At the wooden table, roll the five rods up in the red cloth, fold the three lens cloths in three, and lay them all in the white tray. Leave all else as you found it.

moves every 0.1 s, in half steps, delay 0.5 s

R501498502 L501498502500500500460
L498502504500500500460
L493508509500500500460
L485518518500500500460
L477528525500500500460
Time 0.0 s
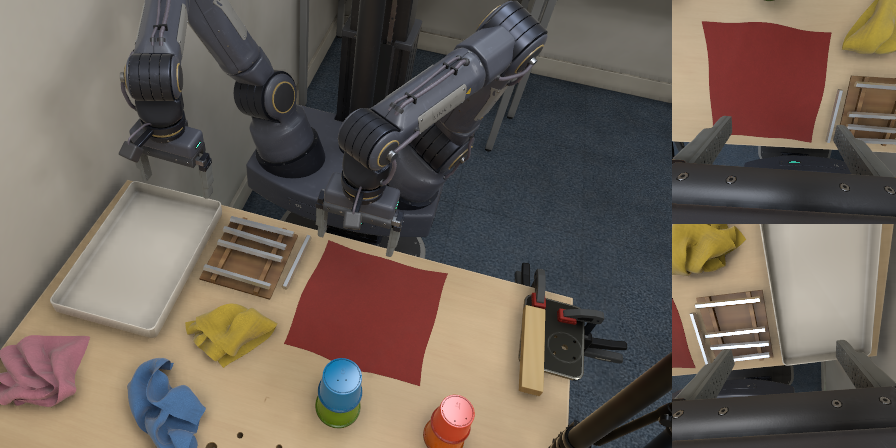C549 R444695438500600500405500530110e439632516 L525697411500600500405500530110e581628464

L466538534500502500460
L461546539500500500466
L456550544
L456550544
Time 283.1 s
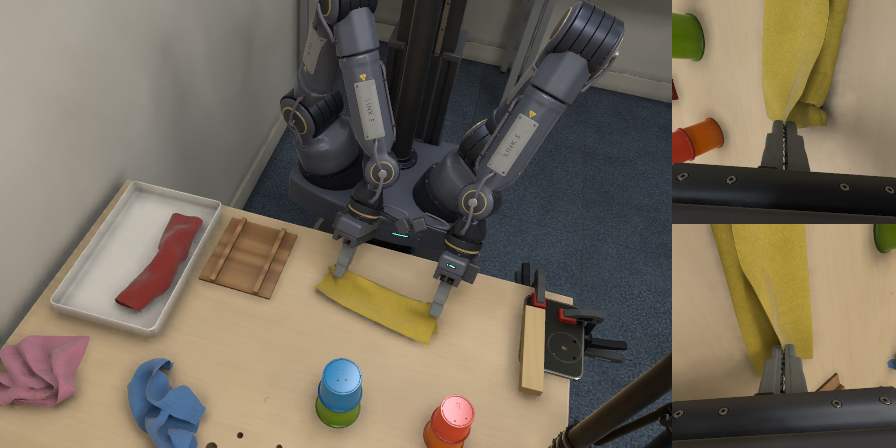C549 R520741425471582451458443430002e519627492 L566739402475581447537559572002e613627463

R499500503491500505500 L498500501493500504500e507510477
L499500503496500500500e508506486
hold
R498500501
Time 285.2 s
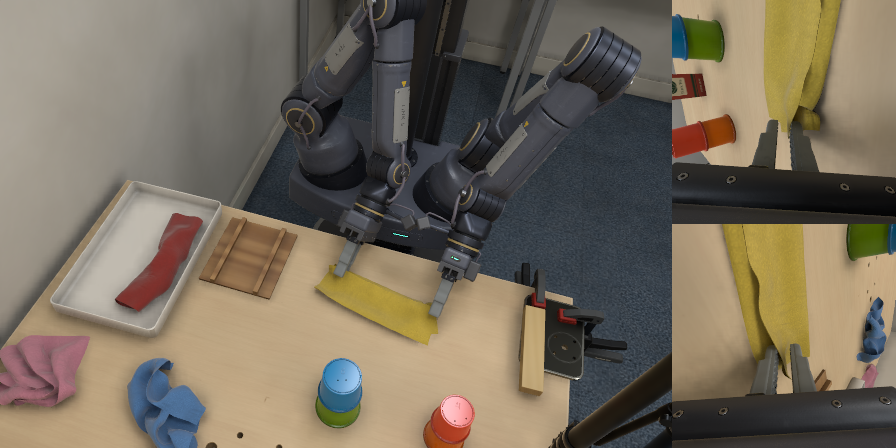C549 R521742426463567435467426442013e537632496 L566741404467567433530574560013e616630454

R509484516 L506484515
R504488511 L505488513
R502492508 L502492508
L500494504
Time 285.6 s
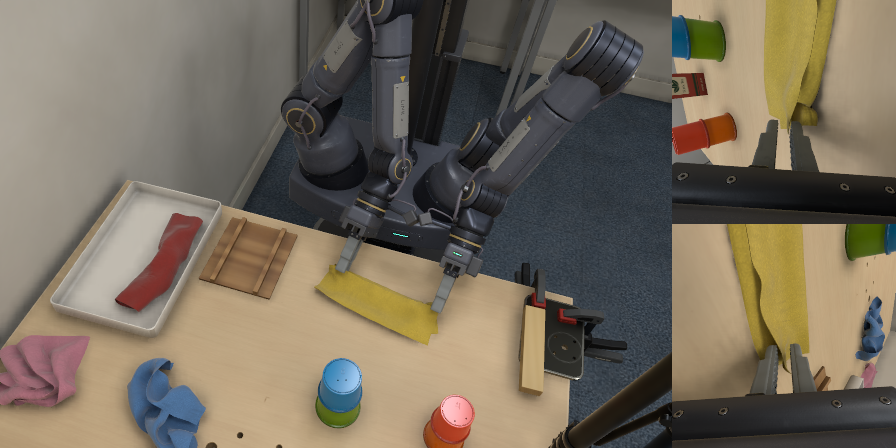C549 R522740428463567435467426442013e534630499 L567738406467567433530574560013e619629459

hold
hold
hold
hold
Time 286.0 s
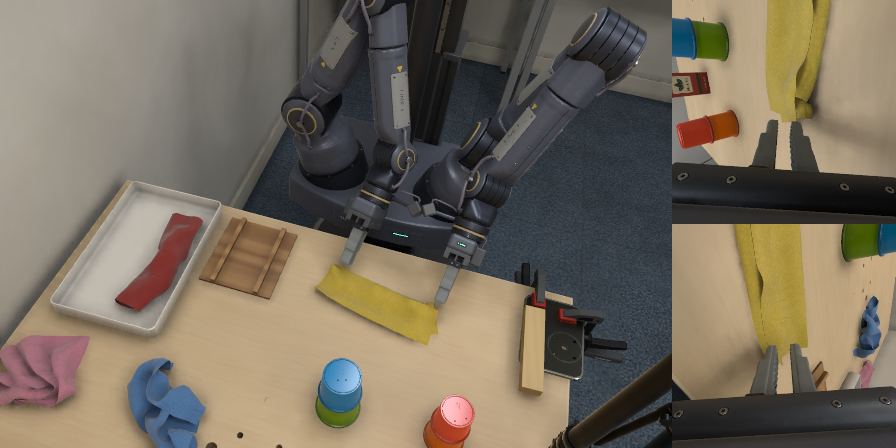C549 R523737431463567435467425442013e531629502 L568736409467567433530574560013e621628465

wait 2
Le509504495
hold
L501500502e517506493
Le517508493
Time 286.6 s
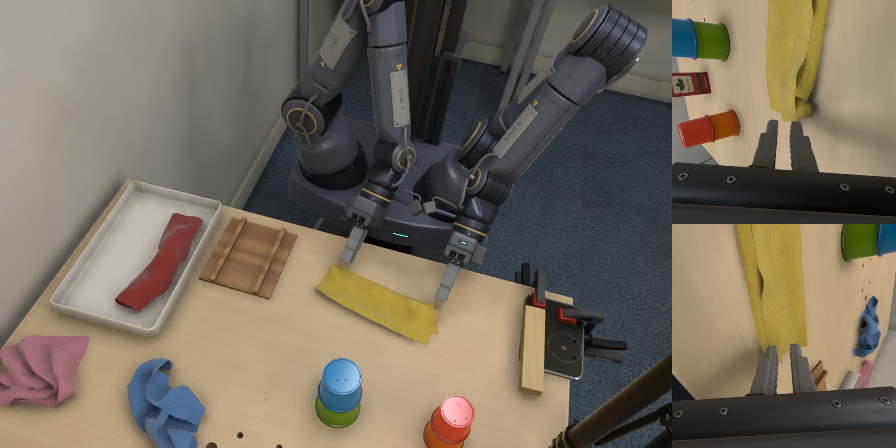C549 R524737431463567435467426442013e531629502 L568735409467567433530574560013e622628466

hold
Le515506494
Le520508491
Le520510491
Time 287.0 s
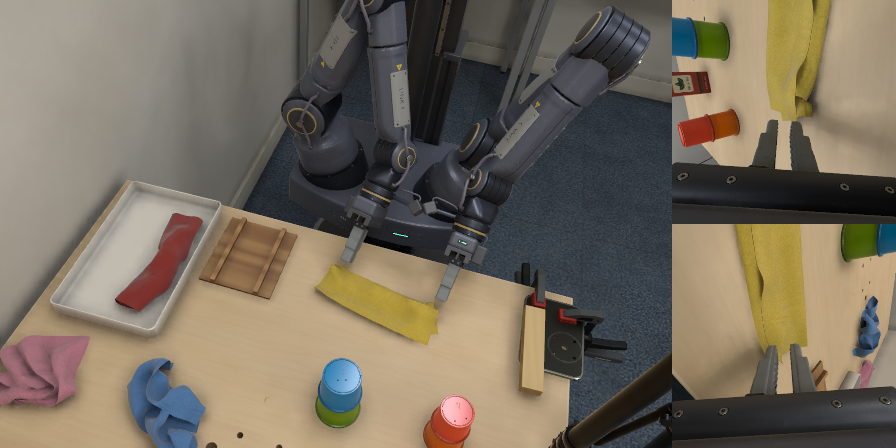C549 R524737431463567435467426442013e532629502 L568735409467567433531574559013e624629465

Le518510492
Le520510491
Le522512490
Le525514488
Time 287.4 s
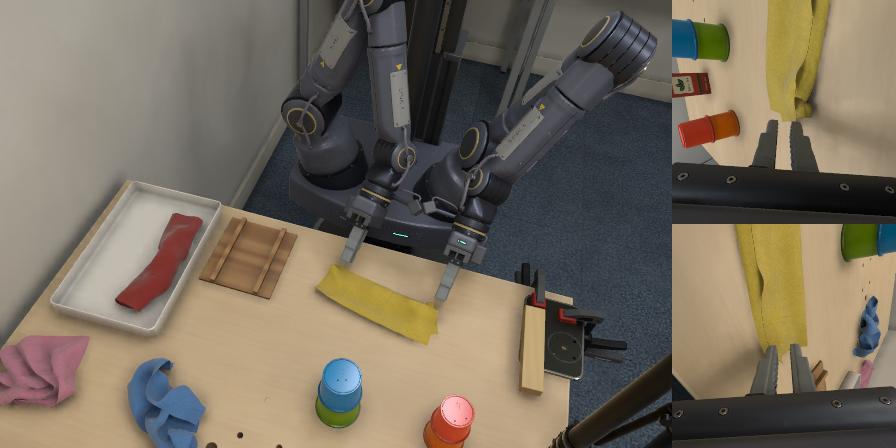C549 R524737431463567435467426442013e531629502 L569735409467567433530574560013e627630463

Le527518487
Le532520484
Le536524481
Le539530479
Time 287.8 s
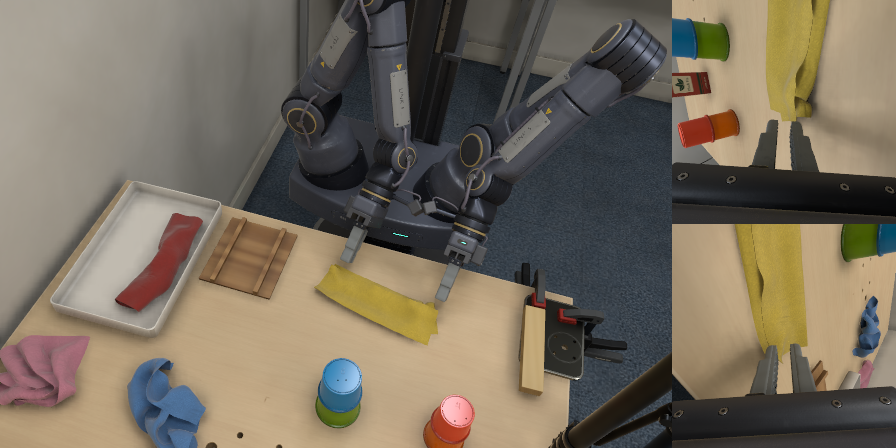C549 R524737431463567435467426442013e531629502 L568735409467567433530574560013e631632461

Le543536475
Le547542473
Le549550469
Le551558465
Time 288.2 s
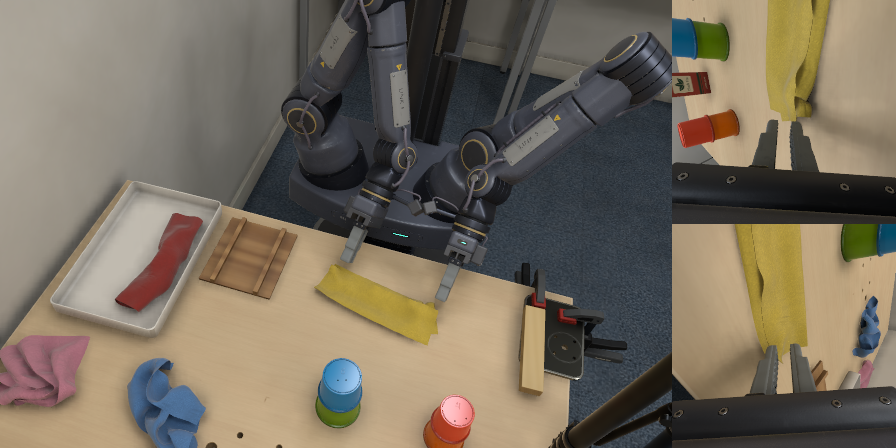C549 R524737431463567435467426442013e531629502 L569735409467567433531574560013e637637458

R499498503500500500540 Le550562466
R502498499503500498540 L502496499504500500500e531532493
R502498496509500495540 L502492496510500501500e510492529
R505496493514500492540 L505486493519500501500e489454564
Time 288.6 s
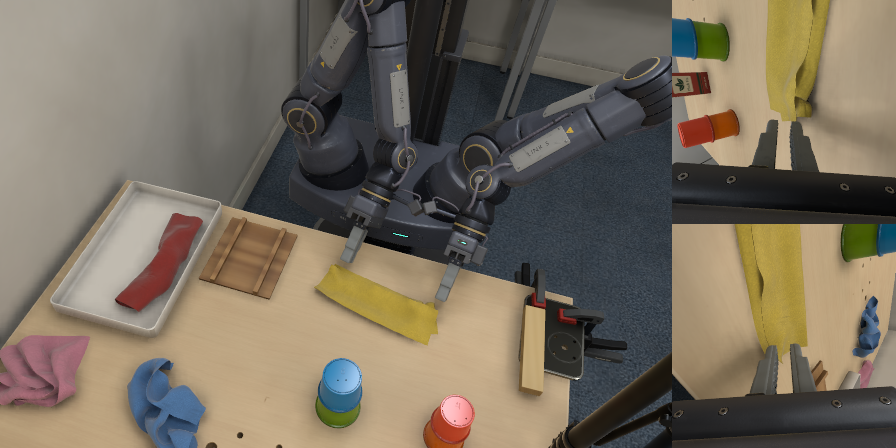C549 R524737431463567435467426442013e531629502 L568735409467567433531574560013e646645453

R507496489520498491540 L506480490524500502500e470436583
R511492484522498490540 L507472484527500503500e468444577
R512492481521498488540 L507468480525502504500
R515490478521498488540 L507466477525502504500
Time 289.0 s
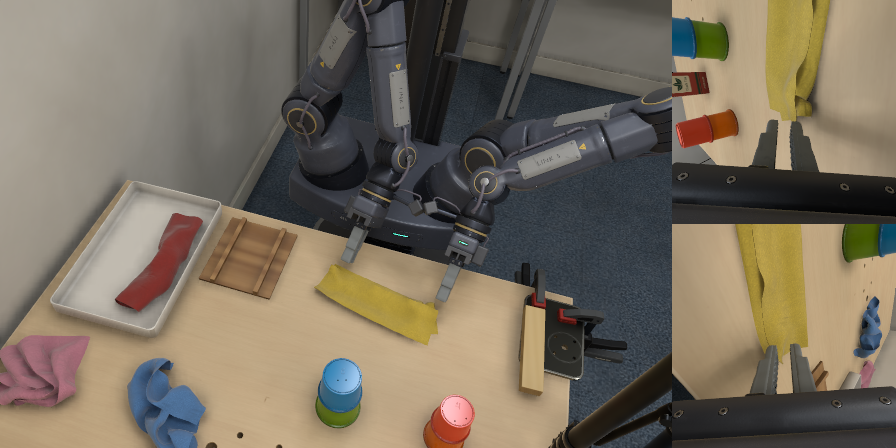C549 R524737430464569437466428440019e529628501 L569735408467569436530572562013e653651452

R516488476522498487527 L507464477527502503500
R517488474524498486500 L506462478530502503500
R515490475522498487500 L505464481530502503500
R518494475522498487500 L505462481529502502500
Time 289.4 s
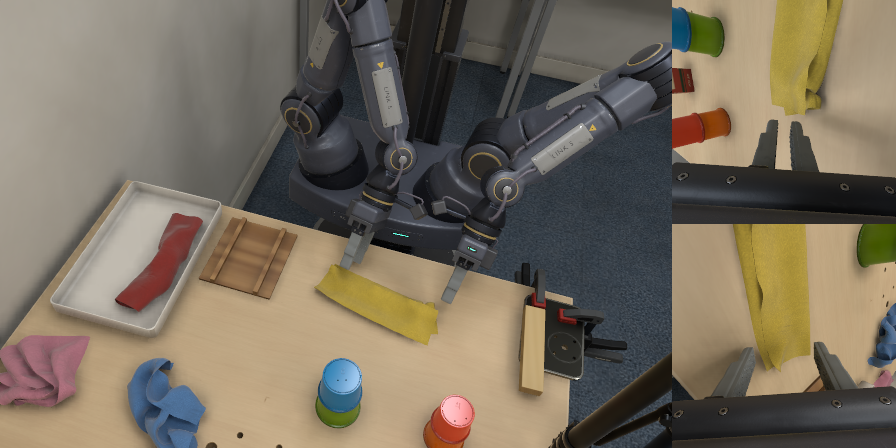C549 R526736427470580448462440430077e518626496 L571730405466579449529560574013e649641466

R521498476523498489500 L504462479529502502500
R520502474523498489500 L503460477529500502500
R520504474522498487500 L503460477529500502500
R520508479522498487500 L502462480529502502500
